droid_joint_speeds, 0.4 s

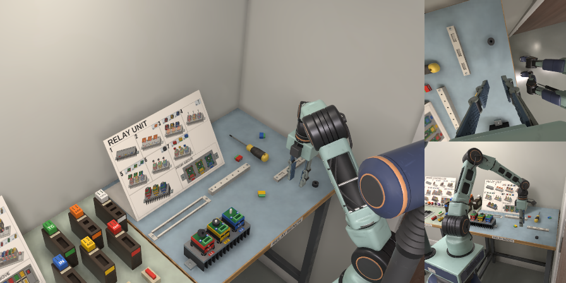R joints -12 36 -46 104 31 54 34, 473 -189 106, -1 0 -100, -99 -14 1, 36. Torso joints 366. Base. Camera -337 883 1382, 58 -49 -65, -62 -78 4

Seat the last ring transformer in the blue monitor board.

[0.44, 0.41, -0.13, -0.35, 0.34, 0.16, 0.44, 0.74, 0.000, 0.000, 0.000, 0.000]
